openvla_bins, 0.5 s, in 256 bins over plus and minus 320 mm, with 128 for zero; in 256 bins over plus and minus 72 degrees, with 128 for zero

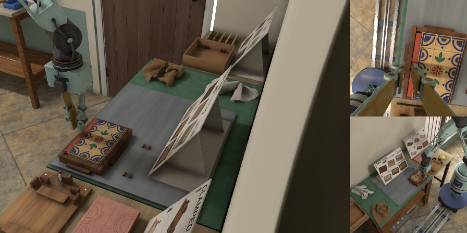R -346 26 1109, -7 79 62, 93 27 -24, 18. Base. Camera 1645, 7 -79 -61

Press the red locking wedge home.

145 104 102 128 127 128 84 128 128 128
